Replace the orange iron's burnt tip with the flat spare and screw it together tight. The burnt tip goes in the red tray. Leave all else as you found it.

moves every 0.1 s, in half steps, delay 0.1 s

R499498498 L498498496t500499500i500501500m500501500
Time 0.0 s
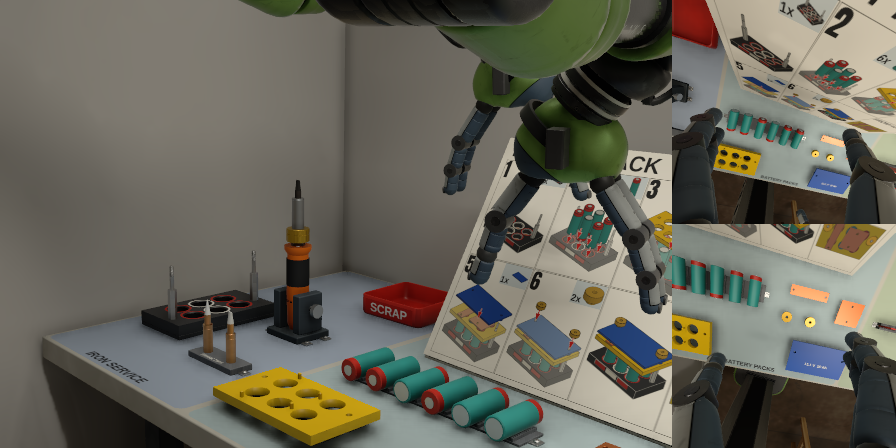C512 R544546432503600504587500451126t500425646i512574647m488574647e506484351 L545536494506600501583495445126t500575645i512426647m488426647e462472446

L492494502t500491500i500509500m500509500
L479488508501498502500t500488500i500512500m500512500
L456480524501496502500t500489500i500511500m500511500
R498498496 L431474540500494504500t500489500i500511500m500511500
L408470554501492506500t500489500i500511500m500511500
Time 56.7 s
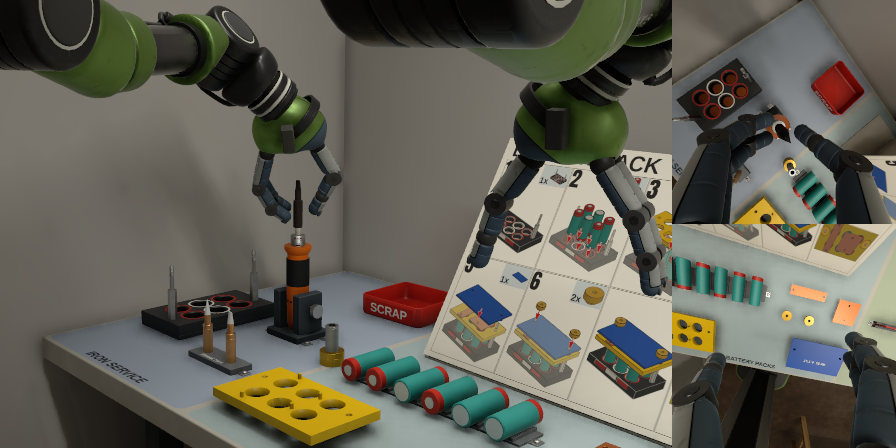C512 R544543432502600504587500451126t500425646i512574647m488574647e508486349 L484550532509592538599490499022t500520646i512481647m488481646e432491429

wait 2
Lt500495500i500505500m500503500
Li500506500m500504500
Lt500494500
Lt500494500i500506500m500504501
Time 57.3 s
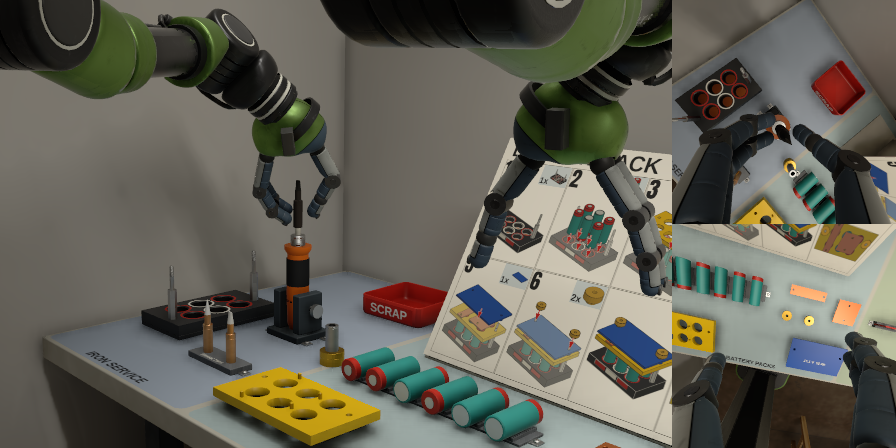C512 R544543432502600504587500451126t500425646i512574647m488574647e508486349 L484550532510592538599490499017t500517646i512484647m488483646e432491429

Lt500494500i500506500m500504501
Lt500494500i500506500m500505500
Lt500494500i500506500m500506500
Lt500500499i500506499m500507499
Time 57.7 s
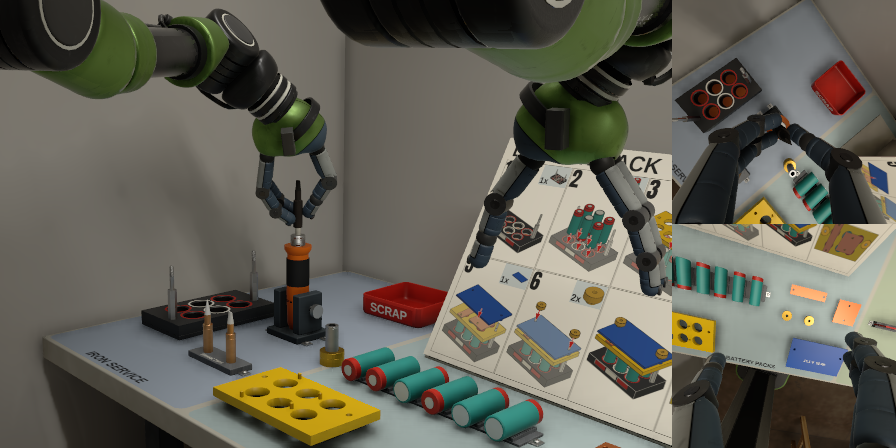C512 R544543432502600504587500451126t500425646i512574647m488574647e508486349 L484550532510592538599490499007t500512646i512489647m488486647e432491429

Lt500495497i500503498m500504498
Lt500490495i500505497m500508496
L501496497t500485493i500507496m500510495
L500488496m500509496
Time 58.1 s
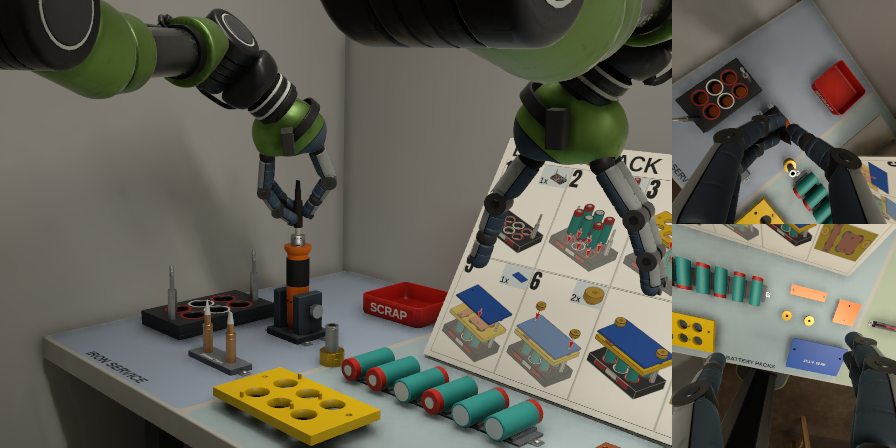C512 R544543432502600504587500451126t500425646i512574647m488574647e508486349 L484550532510592538599490499002t500510645i512494646m488490647e432491429

L498478496t500489495i500505498m500508497
L498472496t500491496i500504498m500508497
L498468496t500490496i500505498
L498474496t500489495i500505498m500510496
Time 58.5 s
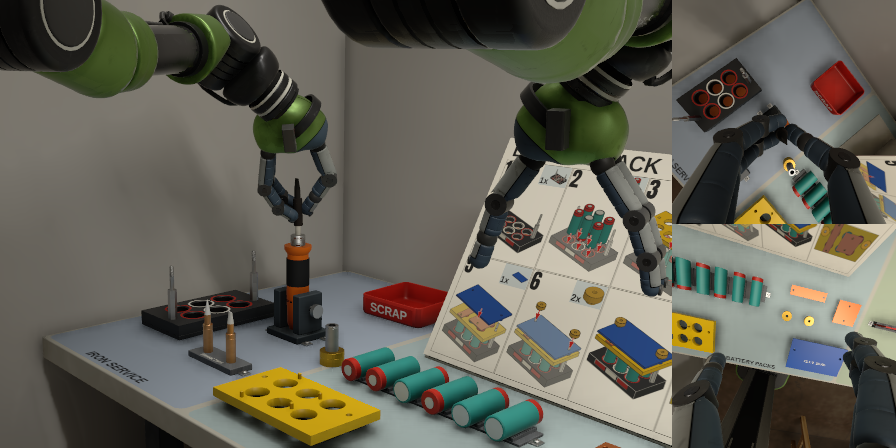C512 R544543432502600504587500451126t500425646i512574647m488574647e508486349 L484549532509592538600490499000t500509645i512494646m488489647e432491429

L498482496t500488494m500511495
Li500505498m500512495
hold
hold
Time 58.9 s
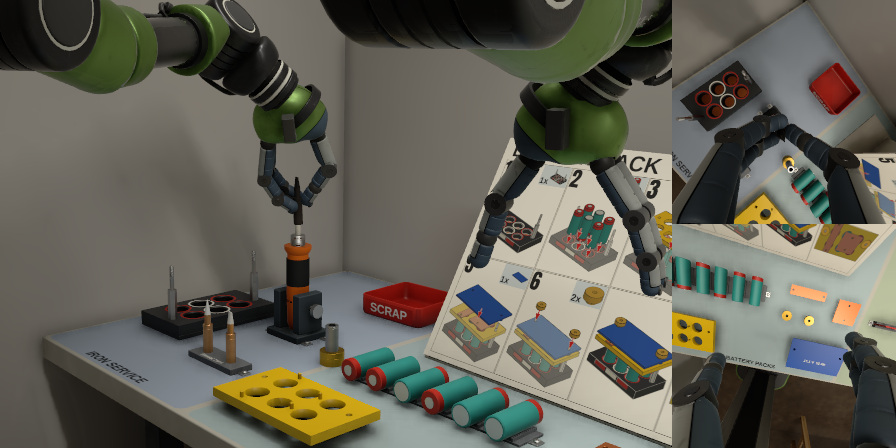C512 R544543432502600504587500451126t500425646i512574647m488574647e508486349 L484546532509592538600490499000t500508645i512495646m488489647e432491429

Lt500494498i500503499m500506498
Lt500500501i500501500m500501500
Lt500502500i500499500m500498500
Lt500503500i500497500m500497500
Lt500503499i500496500m500496500
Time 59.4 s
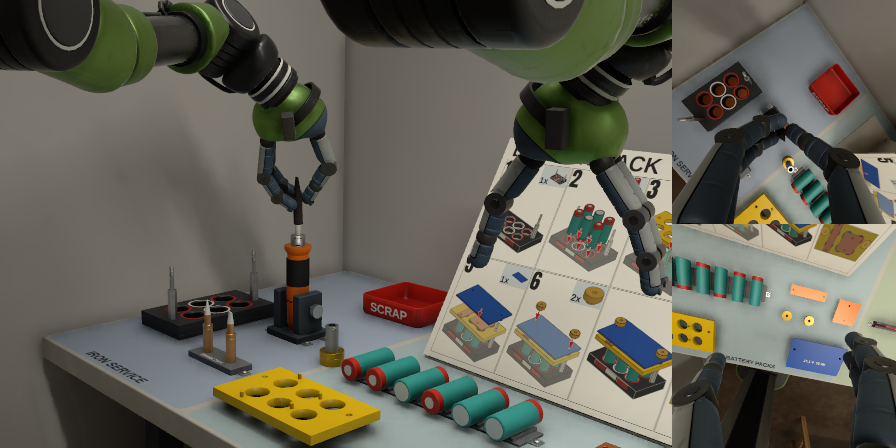C512 R544543432502600504587500451126t500425646i512574647m488574647e508486349 L484546532510592538599490499002t500510646i512494646m488488647e432491429

Lt500508499i500489500m500492499
Li500489500m500494499
Lt500506500m500497499
hold
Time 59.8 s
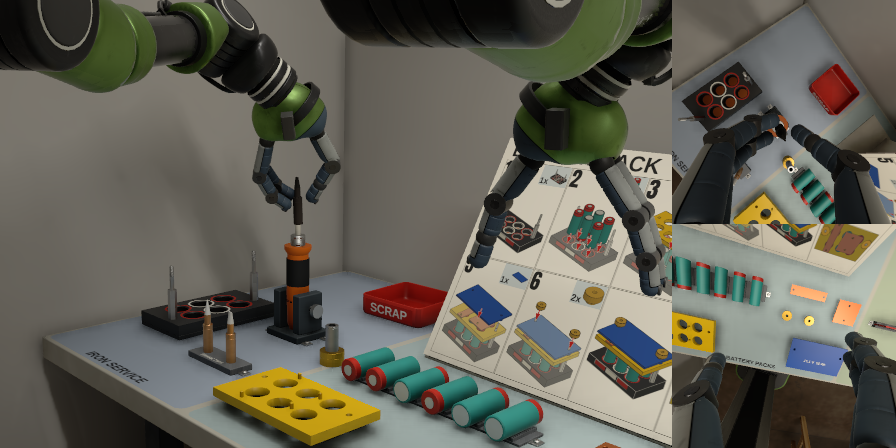C512 R544543432502600504587500451126t500425646i512574647m488574647e508486349 L484546532510592539599490499018t500517645i512485646m488481646e432491429

Lm500501500
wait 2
L498502496
L499510498
L499516498
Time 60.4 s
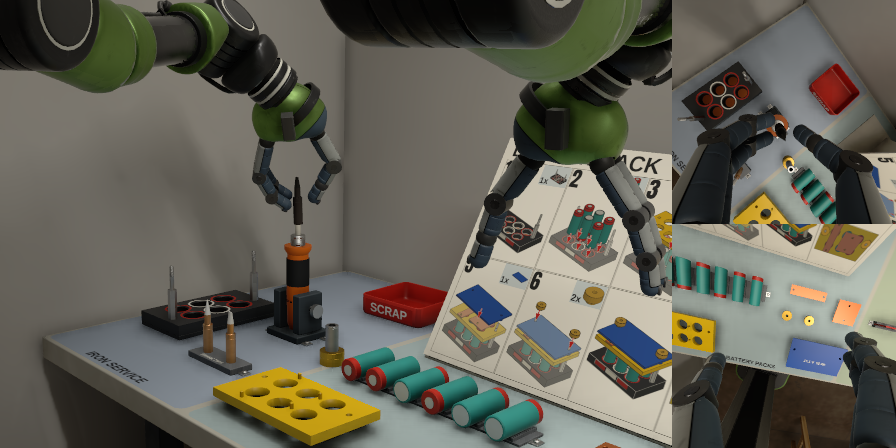C512 R544543432502600504587500451126t500425646i512574647m488574647e508486349 L484546532510592538599490499020t500519645i512482646m488481646e432491429

L499518498
L501514497
L500508496
hold
